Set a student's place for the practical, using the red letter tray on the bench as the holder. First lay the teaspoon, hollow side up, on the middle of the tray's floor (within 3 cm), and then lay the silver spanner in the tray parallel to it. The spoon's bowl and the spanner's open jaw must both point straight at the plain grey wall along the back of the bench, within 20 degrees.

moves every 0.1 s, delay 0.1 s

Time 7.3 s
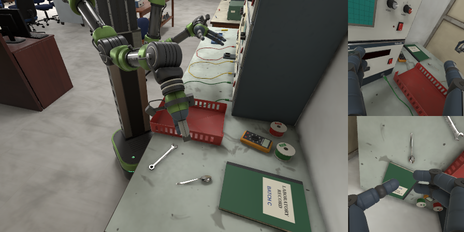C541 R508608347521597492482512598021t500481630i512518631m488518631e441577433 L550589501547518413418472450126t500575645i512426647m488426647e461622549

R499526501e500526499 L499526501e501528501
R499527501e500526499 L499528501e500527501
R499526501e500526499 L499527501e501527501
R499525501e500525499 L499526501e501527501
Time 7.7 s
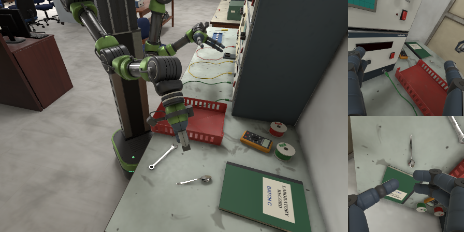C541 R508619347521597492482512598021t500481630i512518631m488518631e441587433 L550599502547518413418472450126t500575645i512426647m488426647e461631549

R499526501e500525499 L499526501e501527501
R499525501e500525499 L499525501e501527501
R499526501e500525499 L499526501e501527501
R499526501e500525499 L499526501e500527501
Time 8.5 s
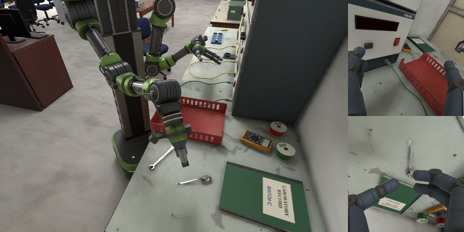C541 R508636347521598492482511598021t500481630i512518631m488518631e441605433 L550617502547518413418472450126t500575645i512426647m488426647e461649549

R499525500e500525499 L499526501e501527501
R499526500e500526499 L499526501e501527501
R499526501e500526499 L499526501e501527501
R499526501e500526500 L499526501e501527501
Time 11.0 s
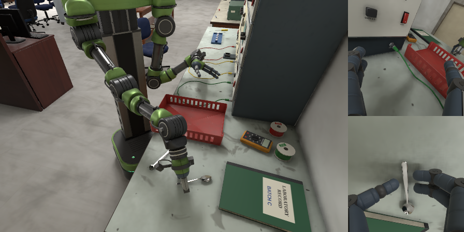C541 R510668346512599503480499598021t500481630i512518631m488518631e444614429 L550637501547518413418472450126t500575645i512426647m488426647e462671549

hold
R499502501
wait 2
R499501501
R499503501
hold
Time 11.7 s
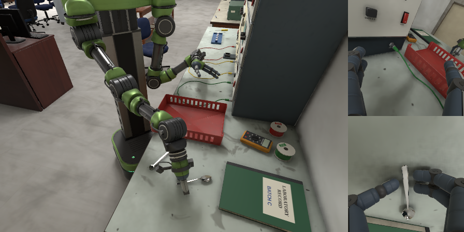C541 R510669346513599503480499598020t500481629i512518631m488518631e444614429 L550637502547518413418472450126t500575645i512426647m488426647e462671549

hold
Rt500499501
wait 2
Rt500504501i500495500m500495500
hold
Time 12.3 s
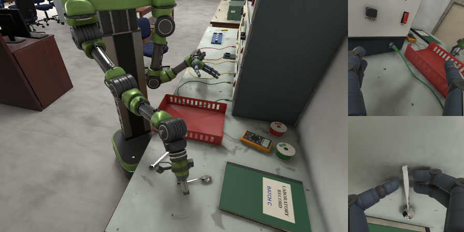C541 R510669346513599503480500598019t500482629i512518631m488518631e444614429 L550637502547518413418472450126t500575645i512426647m488426647e462671549

Rt500505500i500495500m500495500
Rt500505500i500495500m500495500
Rt500505500i500495500m500495500
Ri500495500m500495499
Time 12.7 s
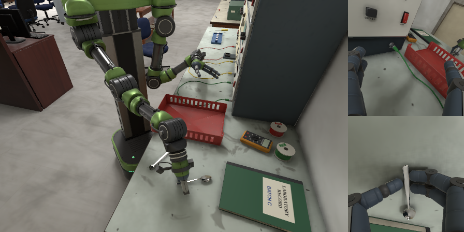C541 R510669346513599503480500598006t500488629i512511630m488512631e444614429 L550637502547518413418472450126t500575645i512426647m488426647e462671549

Rt500504501i500495501m500494500
Rt500504501i500495501m500495500
Rt500499500i500500501m500498500
Rt500501499i500499499m500500499
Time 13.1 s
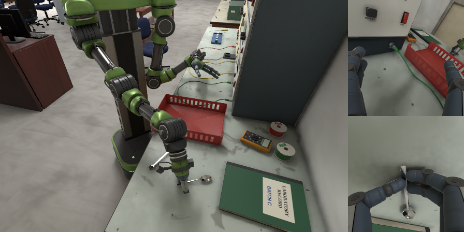C541 R510669346513599503480500598000t500491630i512508631m488507631e444614429 L550637502547518413418472450126t500575645i512426647m488426647e462671549

Rt500502498i500498498m500498498
hold
Rt500503499
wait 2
R498501502 L499498500
R498496502e500493500 L499494500e501495500
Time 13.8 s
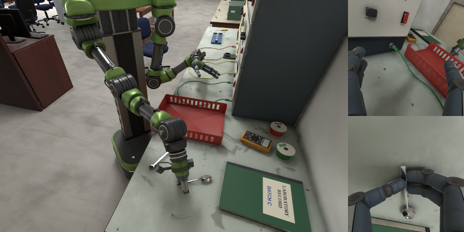C541 R510669346513599503480500598000t500491628i512508630m488507631e444614429 L550637501547518413418472450126t500575645i512426647m488426647e462671549

R498490502e501486499 L499487501e500488500
R499480501e501476499 L499479501e500479500
R499472501e501472499 L499473501e501475500
R499465501e501470499 L499467501e504474501
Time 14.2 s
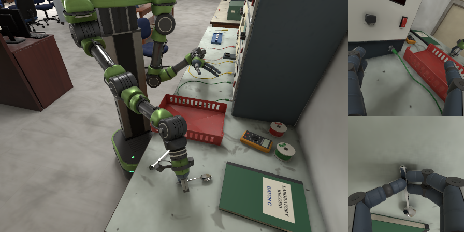C541 R510663346513599503480499598000t500492629i512508630m488508631e444609429 L550630501547518413418472450126t500575645i512426647m488426647e463666549

R498467502t500503498i500496498m500496498e501471499 L499468501e503474501
R499468501e501470499 L499469501e503474501
R499473501e501471499 L499473501e501474501
R499473501e501471499 L499473501e501474501
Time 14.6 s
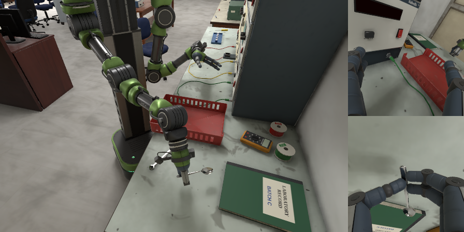C541 R510653346512599503480499598000t500491629i512508630m488507631e444600429 L550619501547518413418472450126t500575645i512426647m488426647e464657549

R498473501e501471499 L499473501e501474501
R498473501e501471499 L499473501e500473501
R498472501e501470499 L499472501e501473501
R499472501e501470499 L499472501e500473501
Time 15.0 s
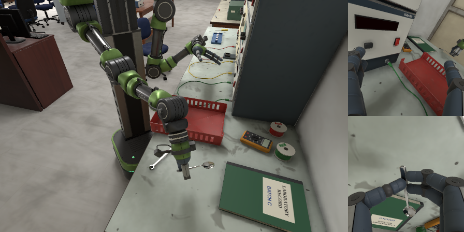C541 R509645346512599503480499598000t500491629i512508630m488507631e444591429 L550612502547518413418472450126t500575645i512426647m488426647e464648549

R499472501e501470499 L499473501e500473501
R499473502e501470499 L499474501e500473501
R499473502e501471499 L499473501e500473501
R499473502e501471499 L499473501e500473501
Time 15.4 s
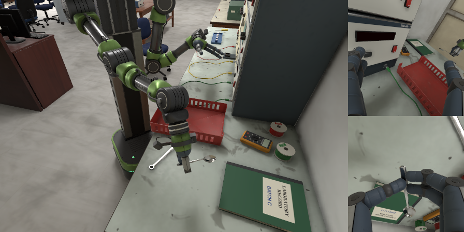C541 R510635346512599503480499598000t500491629i512508630m488507631e444582429 L550601502547518413418472450126t500575645i512426647m488426647e463639549

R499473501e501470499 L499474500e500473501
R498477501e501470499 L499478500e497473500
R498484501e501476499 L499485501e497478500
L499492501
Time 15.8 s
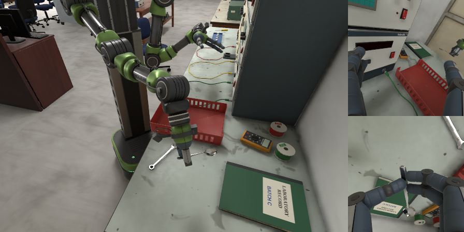C541 R510628346513599503480499598000t500492628i512507630m488507631e444573429 L550595501547518413418472450126t500575645i512426647m488426647e463630549

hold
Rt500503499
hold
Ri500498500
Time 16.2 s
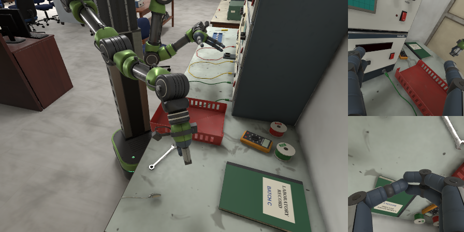C541 R509628346513599503480499598000t500495627i512505629m488505629e444572429 L550595501547518413418472450126t500575645i512426647m488426647e462629549

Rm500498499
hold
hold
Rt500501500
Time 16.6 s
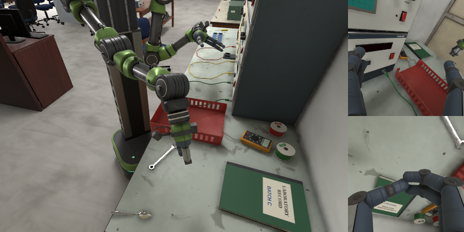C541 R509628346513599503480499598000t500495627i512504629m488504629e444572429 L550594501547518413418472450126t500575645i512426647m488426647e462629549

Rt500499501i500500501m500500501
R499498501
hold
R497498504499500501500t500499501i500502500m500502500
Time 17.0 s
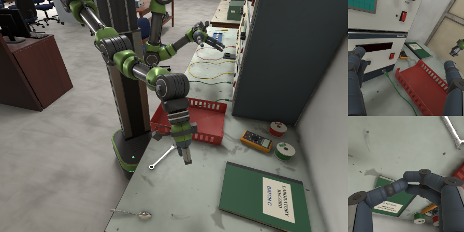C541 R510628346513599503480499598000t500494628i512505630m488505630e444572429 L550594501547518413418472450126t500575645i512426647m488426647e462629549

R493498508499501502500t500493501i500507500m500507500
R483498517497501505500t500488501i500512500m500512500
R472496527495501509500t500488500i500512500m500512500
R460496540492501514500t500492500
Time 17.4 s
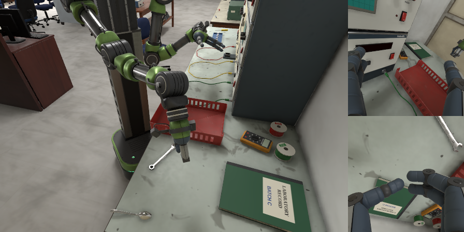C541 R505627350508600500481501598013t500484629i512514630m488514630e442582434 L550595501547518413418472450126t500575645i512426647m488426647e462629549

R450494551490501517500
R444494558489501520500
R440493561488501521500
R442494560489501521500
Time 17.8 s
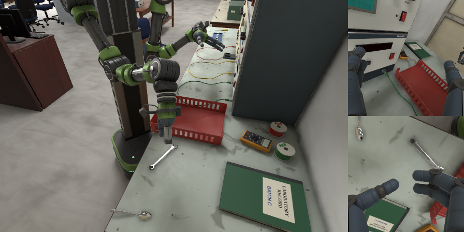C541 R488625367488598487481510598021t500481629i512518630m488518630e435604449 L550594502547518413418472450126t500575645i512426647m488426647e462629549

R445495556489502519500
R453496546491502516500
R464496535494501513500
R477497522496501509500
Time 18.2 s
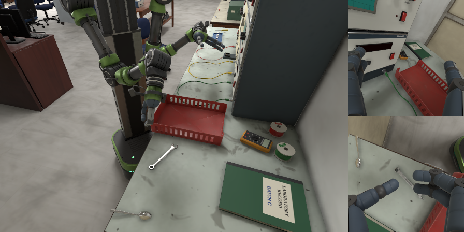C541 R471624384470592477480518596021t500481629i512518630m488518630e427617464 L550594502547518413418472450126t500575645i512426647m488426647e462629549

hold
hold
hold
R499500501
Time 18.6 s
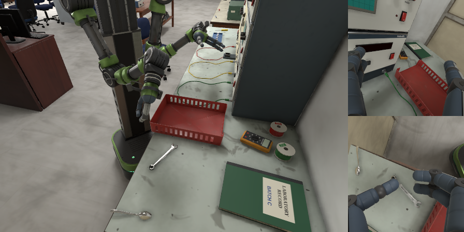C541 R468624386466591475480519596021t500481629i512518630m488518630e426618466 L550594501547518413418472450126t500575645i512426647m488426647e462629549

hold
hold
R499499501
R499499501
R498499501
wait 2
R499499501
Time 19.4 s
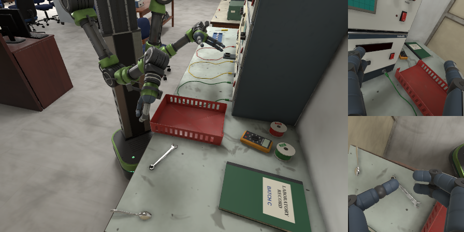C541 R468623386465591475480519596021t500481629i512518630m488518630e426618466 L550594501547518413418472450126t500575645i512426647m488426647e462629549

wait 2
R498498494500499496500
R497497485499499490500
R494495470498499481500
R493494456497499474500
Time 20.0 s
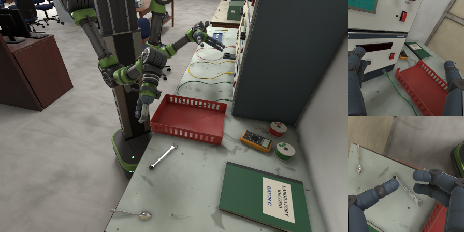C541 R468623380478594474481522596021t500481629i512518630m488518630e424618464 L550594502547518413418472450126t500575645i512426647m488426647e462629549

R491492442496499469500
R491491432496499469500
R491489425497500473500
R493488421498500480500
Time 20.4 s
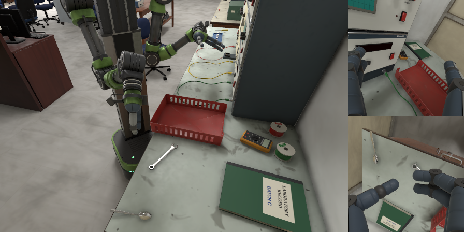C541 R466620357509595471490530595021t500481629i512518630m488518630e418616455 L550594501547518413418472450126t500575645i512426647m488426647e462629549

R494488419501501489500
R496488419503502497500
R496488423505502503500
R497488431506502507500
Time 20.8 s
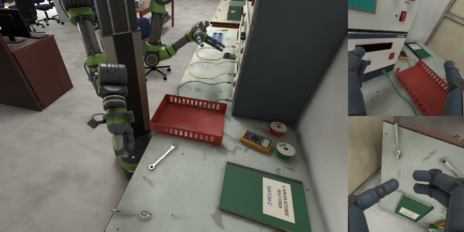C541 R465617333514596474493527596021t500481629i512518630m488518630e420602436 L550594501547518413418472450126t500575645i512426647m488426647e462629549

R498490448506501507500
R499492466504501506500
R499495483
hold
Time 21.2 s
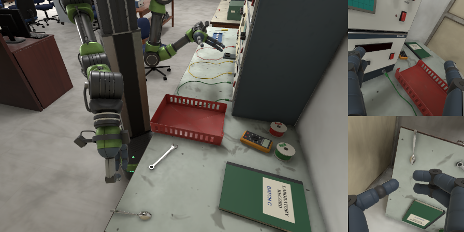C541 R464615319507598480492520598021t500481629i512518630m488518630e423585424 L550594501547518413418472450126t500575645i512426647m488426647e462629549

R499498499500500501500
hold
hold
hold
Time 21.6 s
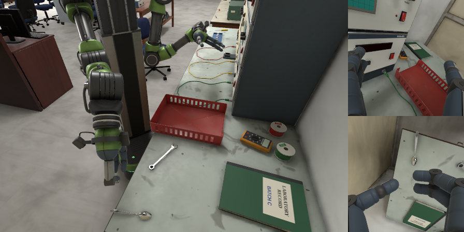C541 R464615318506598480492520598021t500481629i512518630m488518630e424584423 L550594501547518413418472450126t500575645i512426647m488426647e462629549

R500500501 L500501501
R500504501e500504499 L500505501e501506501
R500511501e500511499 L499512501e501513501
R500519502e500519499 L499519501e501521501
R500525501e500524500 L499526501e500525500
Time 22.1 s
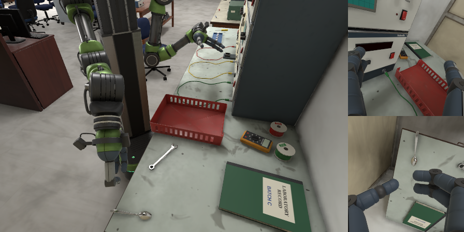C541 R464618318506598480492520598021t500481629i512518630m488518630e424587423 L550598501547518413418472450126t500575645i512426647m488426647e462632549

R499531501e500527500 L500532501e498526500
R499532501e500528500 L500533501e497526500
R499530501e500527500 L500530501e499526500
R499527501e500526500 L499527501e500527500
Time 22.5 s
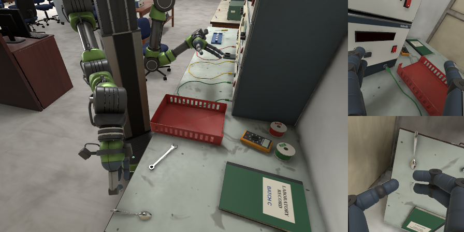C541 R464628318506598480492520598021t500481629i512518630m488518630e424597423 L550607501547518413418472450126t500575645i512426647m488426647e461641549

R499526501e500526499 L499526502e501527501
R500526501e500526499 L499526502e501527500
R500525501e500526499 L500525501e502527501
R500525501e500525499 L500525501e502527501
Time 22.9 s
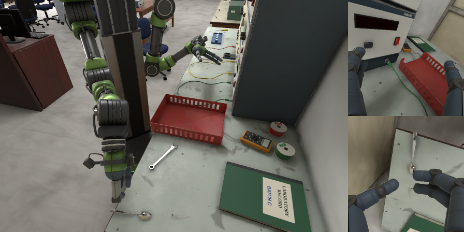C541 R464637318506598480492520598021t500481629i512518630m488518630e424606423 L550617501547518413418472450126t500575645i512426647m488426647e461650549

R499524502e500525499 L500525501e501527501
R499525502e500525500 L499526501e500526501
R499525501e500525499 L499526501e500526501
R500526501e500525499 L499526501e500527501
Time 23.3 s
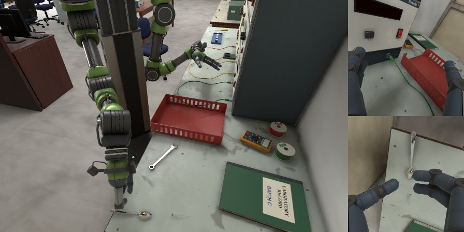C541 R464646319506598480492520598021t500481629i512518630m488518630e424615423 L550625501547518413418472450126t500575645i512426647m488426647e461659549

R500526501e500525499 L500526501e501527501
R500525501e500525499 L500525501e501527501
R500521501e500524499 L500522501e503527501
R499515501e501520498 L499516501e504524501
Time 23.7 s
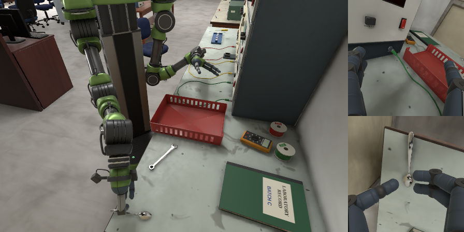C541 R464655318506598480492520598021t500481629i512518630m488518630e424624423 L550634501547518413418472450126t500575645i512426647m488426647e462668549

hold
hold
hold
hold
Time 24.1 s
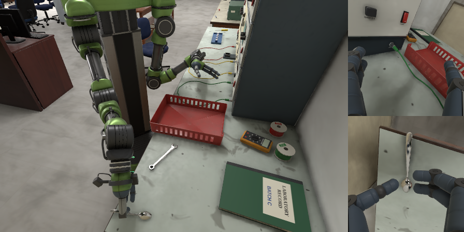C541 R464657318506598480492520598021t500481629i512518630m488518630e424627423 L550637501547518413418472450126t500575645i512426647m488426647e462672549

R500500501 L500501501
hold
hold
R499505500503502501500
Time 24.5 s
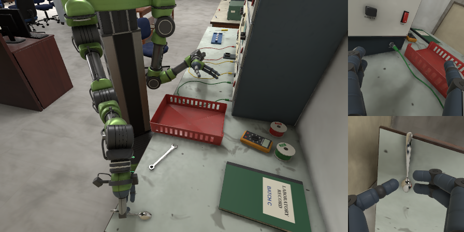C541 R464658318506598480492520598021t500481629i512518630m488518630e424627423 L550637501547518413418472450126t500575645i512426647m488426647e462672549

R497512499506504502500
R496516498509506503500
R496518498510506504500
R497517499507505503500
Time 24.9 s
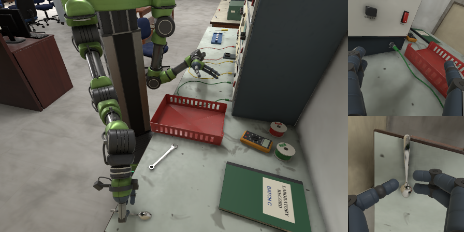C541 R463663318501599490498510599021t500481629i512518630m488518630e425620420 L550637501547518413418472450126t500575645i512426647m488426647e462672549

R498517500504503502500
R498515501
R499512501
hold
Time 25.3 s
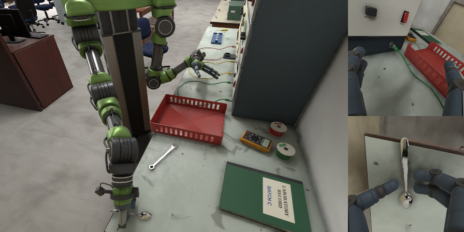C541 R463668318500600492499508600021t500481629i512518630m488518630e426616418 L550637501547518413418472450126t500575645i512426647m488426647e462672549

R499503501500500500500
hold
hold
hold
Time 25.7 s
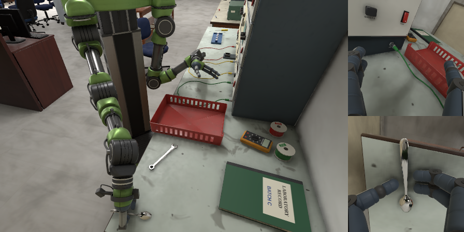C541 R463669318500600492499508600021t500481629i512518630m488518630e426615418 L550637501547518413418472450126t500575645i512426647m488426647e462672549

R500499502
hold
Rt500505500i500495500m500495500
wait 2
Rt500505500i500495500m500495500
R499499501t500501500i500499500m500499500
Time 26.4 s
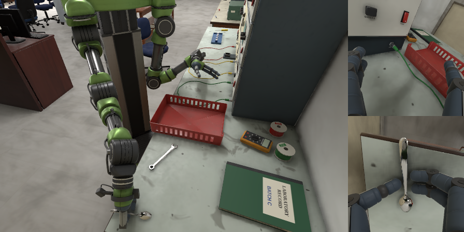C541 R463669318500600492499508600011t500486629i512513630m488513630e426615418 L550637501547518413418472450126t500575645i512426647m488426647e462672549

Rt500502499i500498499m500498499
Rt500501500i500499500m500499500
Rt500503499i500498499m500498499
Rt500500501i500500501m500500501
Rt500502499i500499500m500498500
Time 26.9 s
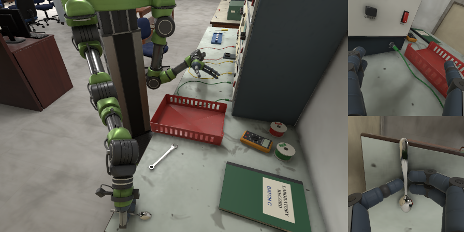C541 R463669317500600492499508600006t500489629i512511630m488511630e426615418 L550637501547518413418472450126t500575645i512426647m488426647e462672549

Rt500500501m500500501
Rt500502499i500498499m500498499
R500499503t500499501i500500501m500500501
R501499507501499501500t500501499i500499499m500498499
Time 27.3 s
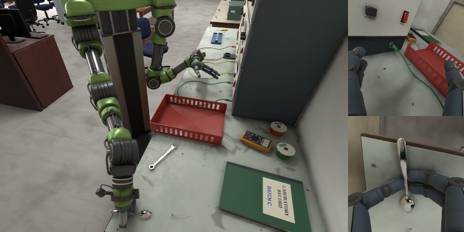C541 R463669317500600492499508600004t500489629i512511630m488510630e426615418 L550637501547518413418472450126t500575645i512426647m488426647e462672549

R503500513502499502500t500502499i500499499
R505499518503499503500i500498499
R508499522505499504500
R510499524506498505500
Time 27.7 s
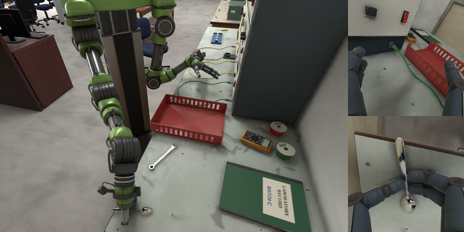C541 R464669322497600495498504600002t500491628i512509629m488509630e427619420 L550637501547518413418472450126t500575645i512426647m488426647e462672549

R512499524506498505500t500498501i500501501m500501501
R513499523505498504500t500498502
R515499523503498503500
R516499522502498502500t500499501
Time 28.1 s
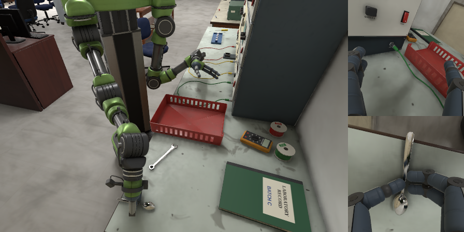C541 R469669330492600501496498600004t500489629i512510630m488510630e430620422 L550637501547518413418472450126t500575645i512426647m488426647e462672549

R517499522
R518499521
R518500520500499500500
R519500520500498500500
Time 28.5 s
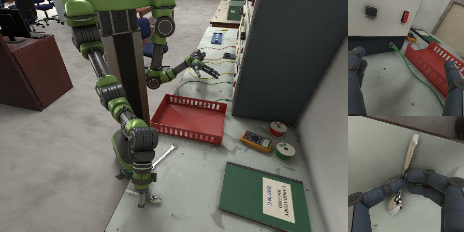C541 R474669336491600502495498600004t500489630i512510630m488510630e433624426 L550637501547518413418472450126t500575645i512426647m488426647e462672549

R518500518
R517500516
R513499513
hold
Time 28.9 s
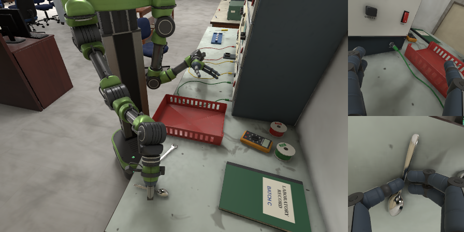C541 R481669342491600501493498600004t500489629i512510630m488510630e436626429 L550637501547518413418472450126t500575645i512426647m488426647e462672549

hold
hold
hold
Rt500491500i500508500m500508500
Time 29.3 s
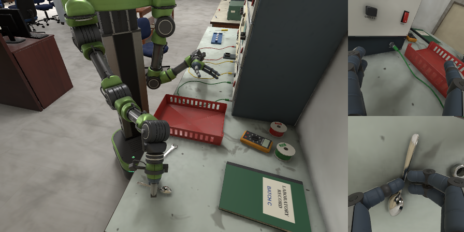C541 R481669343491600502493498600004t500489629i512510630m488510630e436626430 L550637501547518413418472450126t500575645i512426647m488426647e462672549

Rt500489500
Rt500489499
Rt500492499
Rt500497500
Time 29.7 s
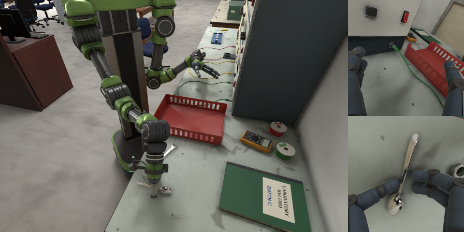C541 R481669343491600502493498600023t500478629i512518630m488517630e436626430 L550637501547518413418472450126t500575645i512426647m488426647e462672549

Rt500502500m500501500
R500499500500504500500t500504501
R502499499500511500500
R503499498501518500500
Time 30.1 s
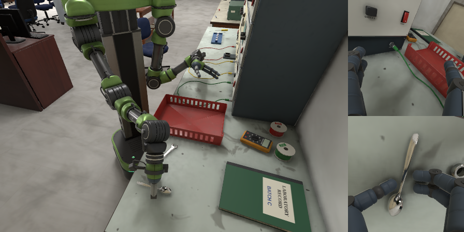C541 R482669343491600502495498600022t500479629i512518630m488518631e437625429 L550637501547518413418472450126t500575645i512426647m488426647e462672549

R504499497501522500500t500501500
R503500498501520500500
R501503499
R499504500
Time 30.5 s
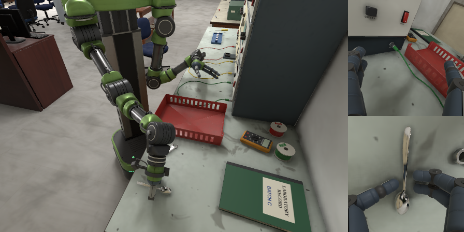C541 R483669342492600505519496598020t500481629i512518630m488518631e440615426 L550637501547518413418472450126t500575645i512426647m488426647e462672549

hold
hold
R499503501500500500500t500499502
Rt500498502
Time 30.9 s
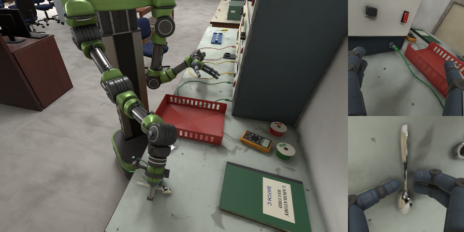C541 R483669341492600505521497598019t500483628i512518630m488518631e440615426 L550637502547518413418472450126t500575645i512426647m488426647e462672549

hold
Rt500502502i500496500m500496500
Rt500503501i500495500m500495500
Rt500503501
Rt500504501i500495500m500495500
Rt500504501i500495500m500495500
